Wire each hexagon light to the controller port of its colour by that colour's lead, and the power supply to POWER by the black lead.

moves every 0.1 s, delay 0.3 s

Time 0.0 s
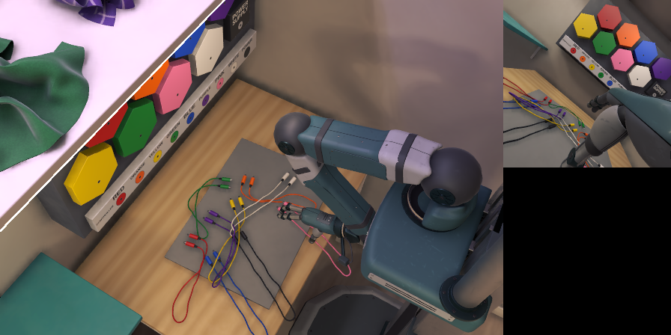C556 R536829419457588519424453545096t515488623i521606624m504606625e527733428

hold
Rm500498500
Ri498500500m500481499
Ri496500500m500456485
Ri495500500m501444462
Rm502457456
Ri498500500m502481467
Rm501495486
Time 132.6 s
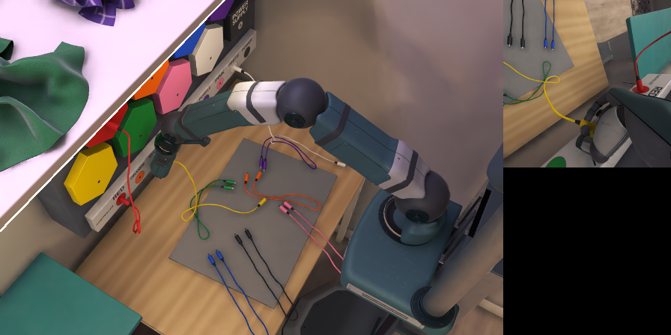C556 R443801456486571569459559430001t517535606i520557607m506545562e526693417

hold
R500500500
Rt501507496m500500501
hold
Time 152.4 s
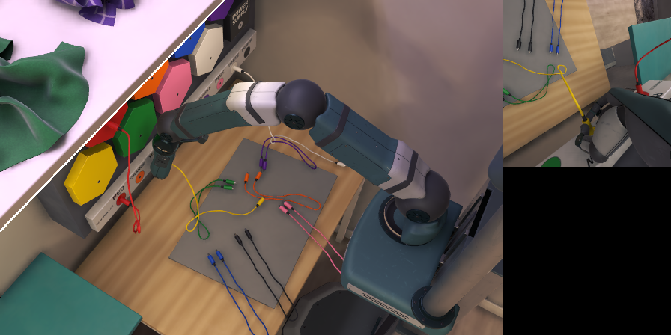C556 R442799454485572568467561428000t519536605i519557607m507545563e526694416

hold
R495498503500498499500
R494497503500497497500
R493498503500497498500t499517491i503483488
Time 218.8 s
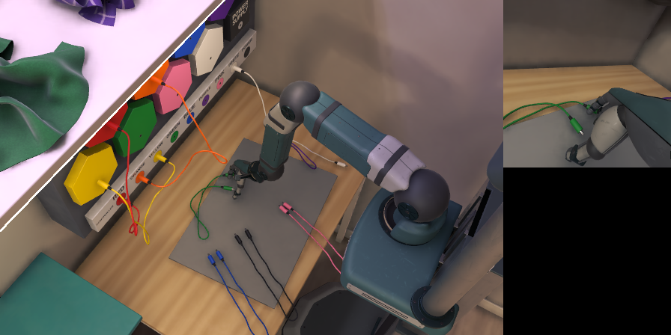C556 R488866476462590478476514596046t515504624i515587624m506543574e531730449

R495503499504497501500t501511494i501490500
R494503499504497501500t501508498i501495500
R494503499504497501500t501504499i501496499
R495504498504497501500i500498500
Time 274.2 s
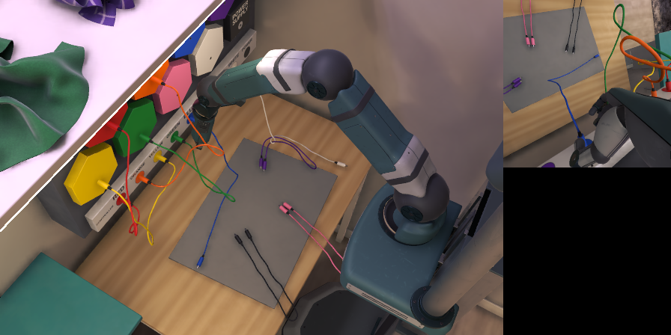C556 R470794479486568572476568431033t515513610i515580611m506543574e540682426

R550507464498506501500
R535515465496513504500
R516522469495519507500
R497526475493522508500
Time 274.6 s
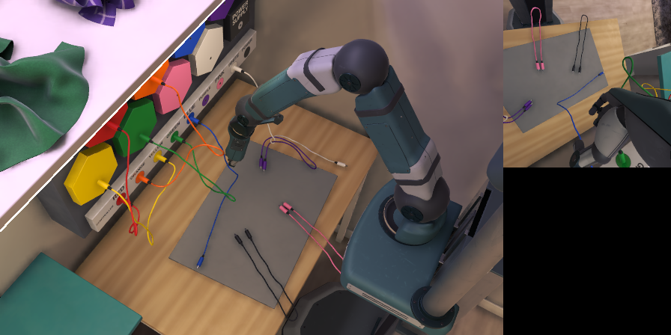C556 R494794465487568572474568431035t515512611i515581612m506543574e553669418

R485528480492523508500
R480528481492523509500
R480528481491524510500t501506495i501495496
R480528481491524510500t502512495i502489496
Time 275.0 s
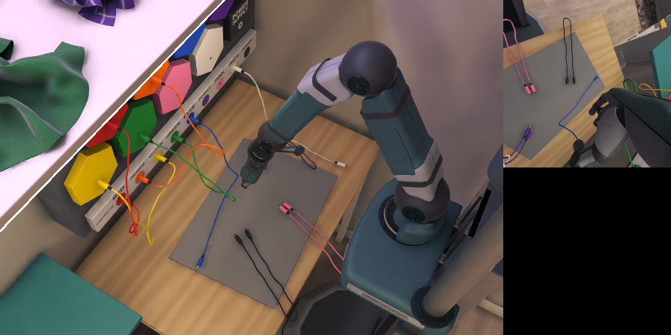C556 R504802452498572569451560436035t515512611i515581612m506543574e552668416

R480528481490524510500i502489497
R480527481489524510500t501510499i501494499
R481527480489523510500t501507500i501495500
R481528481489523511500t499501500i500498499
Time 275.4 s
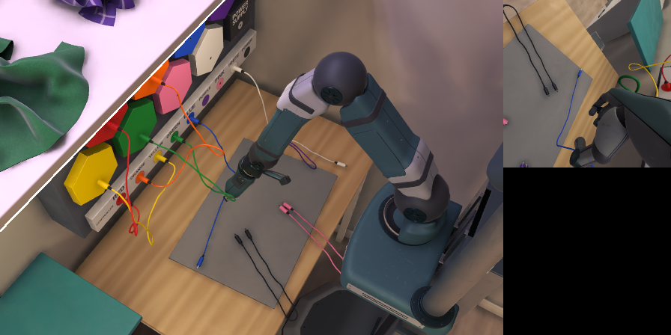C556 R497813445509580559427546449030t516515609i516578610m506543574e541677417

R480528481488524511500t499500498i501492497m500500498
R481528481487524510500t500500499i500497500m499500500
R481528481486523510500t501502500
R481528481486523510500t501504500i501497500m500500501
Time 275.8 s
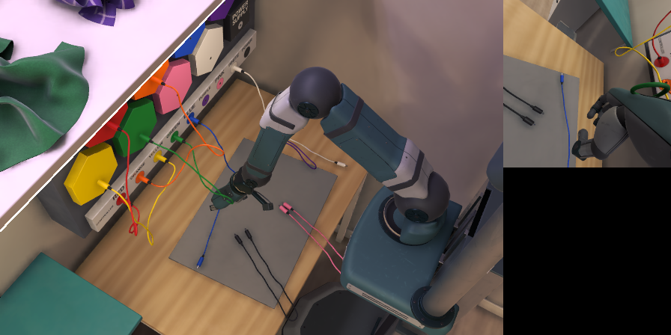C556 R489826437515590541408527473014t518527607i517568608m506543574e531687417

R481528482485523510500t501511496i502489495m500500497
R482528482485522510500t500501500i500501500m501500500
R483528482485521510500m500500501
R484532484486519509500
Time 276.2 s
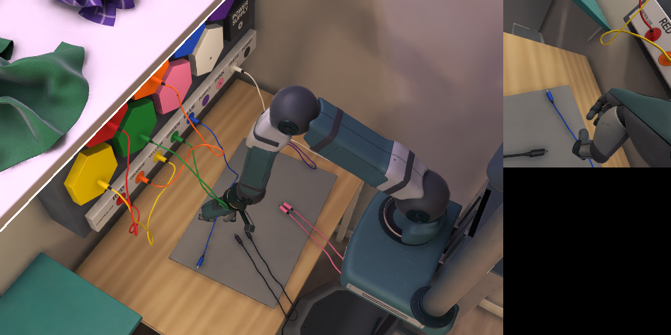C556 R480840427510598514401509508011t517528606i518564607m506543574e522699415

R487535487488516508500
R493534492493509505500
R498528497
R500516500
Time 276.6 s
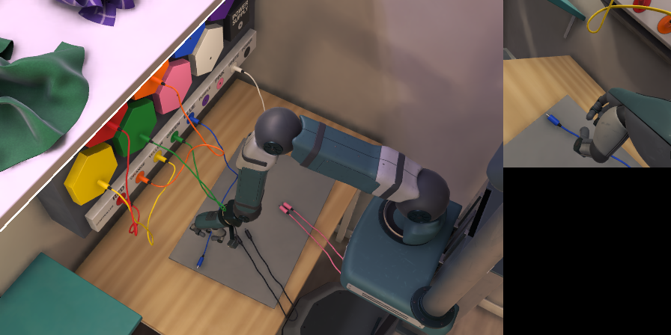C556 R472853419498600491407501537009t518530606i518564607m506543574e515714413

R501505500500500500500
hold
hold
hold
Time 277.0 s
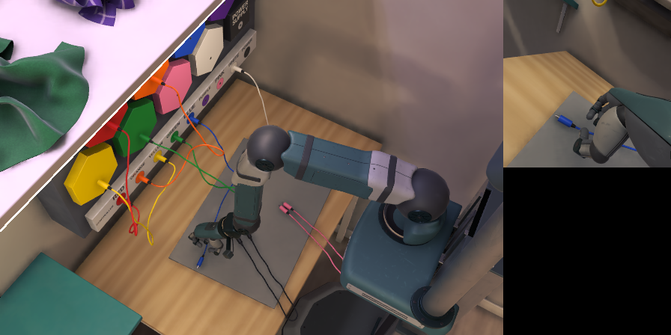C556 R470865417492599485410500544010t518529606i518565607m506543574e512726413

hold
hold
hold
R494504491500498500500
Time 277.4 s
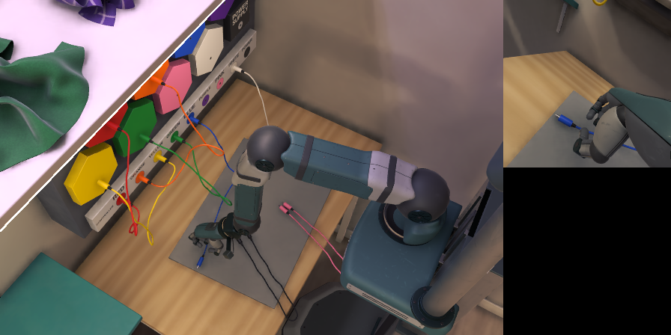C556 R470865417492598484410500544010t518529606i518565607m506543574e512726413

R489509483500496500500
R491514485500496500500
R495516492
R498514497
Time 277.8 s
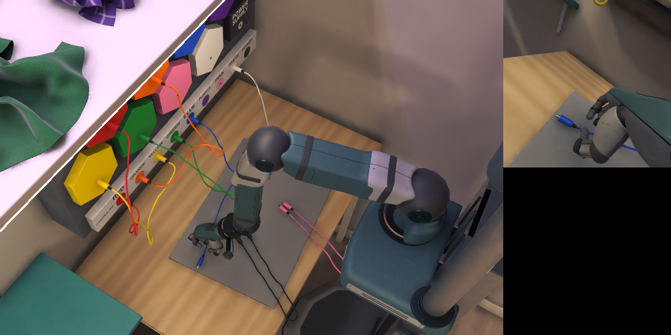C556 R469865415492598484410500543010t518529606i518565607m506543574e512727412

R500511499
hold
hold
R500500500
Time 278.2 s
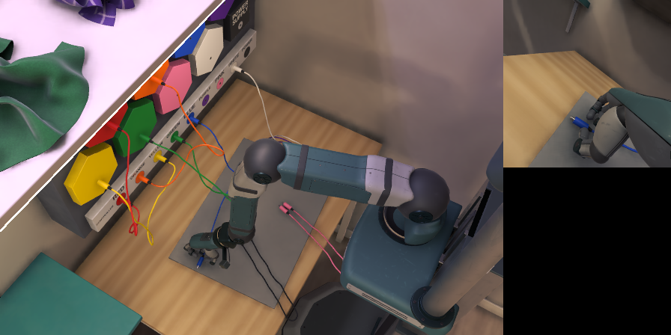C556 R466871411493598484408500540010t518529606i518565607m506543574e511733409

hold
hold
hold
Rt500503500i500497500
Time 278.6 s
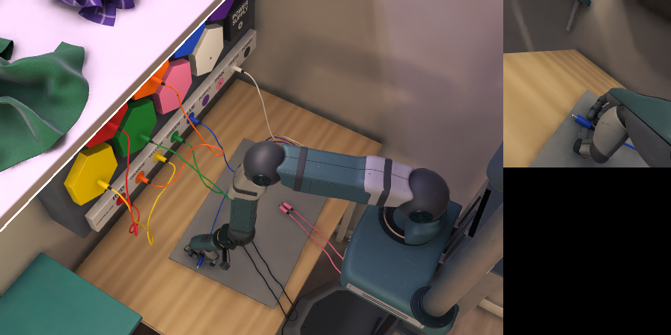C556 R466873411493598484408500540010t518529606i518565607m506543574e511735409

Rt500505500i500496500
Ri500496500
Ri500495500
Ri500495500
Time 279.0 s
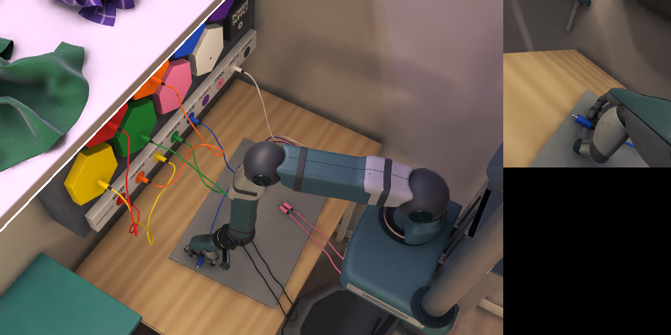C556 R466873411493598484408500540010t518529606i518565607m506543574e511735409

Rt500501500
Rt500498500i500500499
Rt500499499i500499499m500500498
Rm500500497
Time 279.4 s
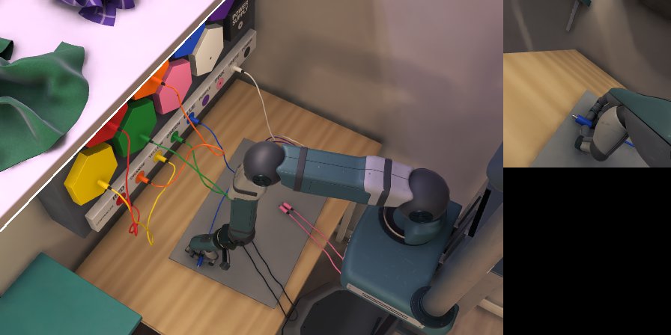C556 R466873411493598484408500540003t518534606i518560608m506543574e511735409

Rt500502500i500497500m500500497
Rm500500497
Rm500500497
Rt500502499
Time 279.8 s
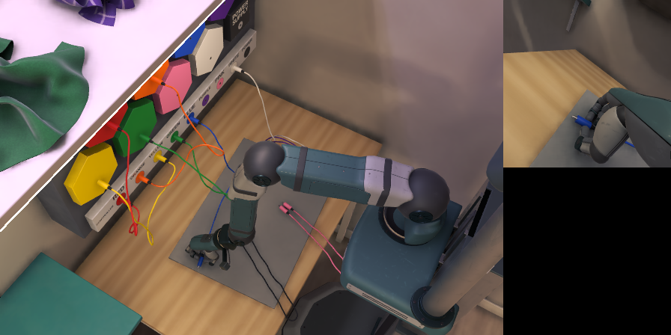C556 R466873411493598484408500540003t517532606i518559607m506543573e511735409

Ri500498499
R500500500497504502500
R500500500494509504500
R501500500489515507500
